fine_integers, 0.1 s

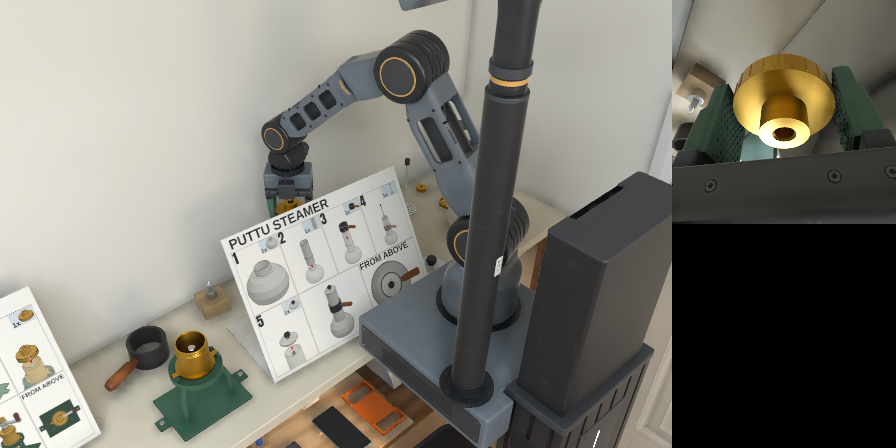R 480 126 200, 0 0 -100, -68 -73 0, 66. Base. Camera -506 782 1040, 63 -50 -60, -63 -77 -2
47969,12616,19964,29237,-11489,-44,6560,0,0,0

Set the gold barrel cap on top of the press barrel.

46626,16651,25201,30421,-7841,-40,5561,-1,1,-3
